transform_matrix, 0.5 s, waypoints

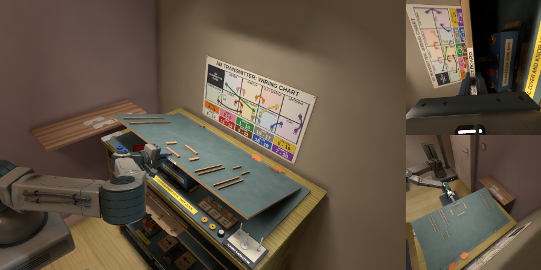R 613 -17 989, 94 4 -34, -34 -1 -94, 11. Base. Camera 82 -739 1700, 59 58 -56, 73 -68 7
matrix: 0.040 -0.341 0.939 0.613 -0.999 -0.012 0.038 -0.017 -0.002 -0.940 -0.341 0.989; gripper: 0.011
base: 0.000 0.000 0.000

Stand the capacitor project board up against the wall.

matrix: 0.030 -0.707 0.707 0.724 -1.000 -0.018 0.024 -0.012 -0.004 -0.707 -0.707 1.165; gripper: 0.000
